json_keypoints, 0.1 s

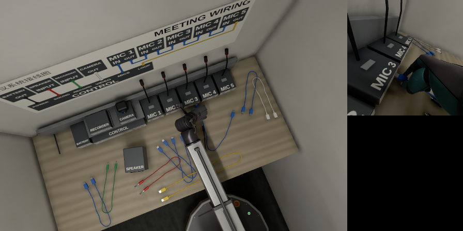R 881 -122 31, 32 -5 -94, -8 -100 3, 0, tips 16 41 122, 15 67 123, 6 35 79, -8 28 70, -16 29 62. Base. Camera 669 118 1404, 17 -7 -98, -42 -91 0
{"arm": {"points": [842.2, -115.2, 144.5, 881.9, -111.7, 30.9, 880.3, -131.6, 31.4], "thumb": [15.8, 41.4, 121.8], "index": [15.0, 66.9, 122.8], "middle": [6.2, 35.0, 79.4], "ring": [-7.8, 28.4, 69.9], "little": [-16.1, 29.4, 61.8]}, "base": [0.0, 0.0, 0.000]}

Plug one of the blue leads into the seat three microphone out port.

{"arm": {"points": [844.7, -115.5, 144.6, 884.4, -112.0, 31.0, 882.9, -131.9, 31.5], "thumb": [19.9, 71.4, 104.6], "index": [20.9, 35.2, 111.9], "middle": [6.3, 33.7, 79.1], "ring": [-8.0, 28.3, 67.3], "little": [-15.3, 29.8, 64.1]}}
